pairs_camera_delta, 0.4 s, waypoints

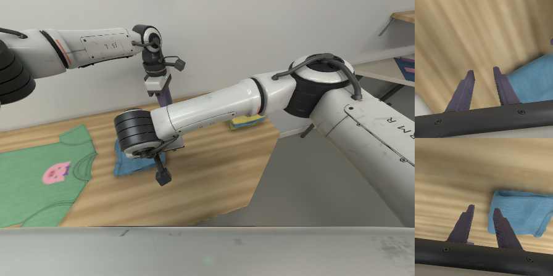R -142 39 479, -11 19 98, -96 22 -15, 40. L -157 -101 574, 4 67 74, -4 74 -67, 40. Base. Head 0 54. Camera 1265, 0 -59 -81

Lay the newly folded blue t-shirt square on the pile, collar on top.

R: position x=-11 y=+7 z=+2 rotation rx=+0.0 ry=-1.5 rz=-1.4 | L: position x=-21 y=+12 z=-2 rotation rx=+0.5 ry=+16.9 rz=+18.6 grip=-1 | base forward=+0 left=+0 turn_left=+0.0 | head pan=+0.1 tilt=+0.0
